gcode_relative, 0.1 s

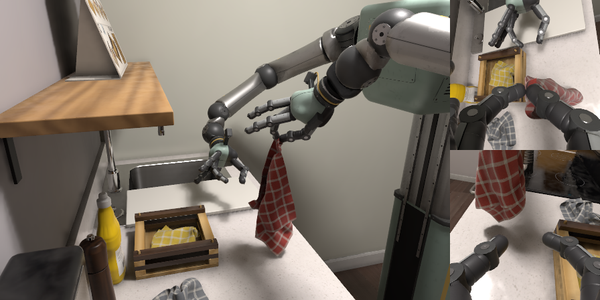R 540 -76 1070, -4 94 -32, 97 11 21, 35, tips 0 -27 145, 23 101 130, 0 26 147, -23 103 129. L 473 89 1245, 33 -63 -70, -88 6 -47, 0, tips 0 10 145, 23 -78 145, 0 -6 146, -23 -79 145. Base. Camera 774 753 1465, -23 -91 -33, -97 25 -1

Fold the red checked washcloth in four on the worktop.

T1 G91 G1 X0.8 Y4.8 Z-0.3 A1.2 B2.5 C0.2 S35.6
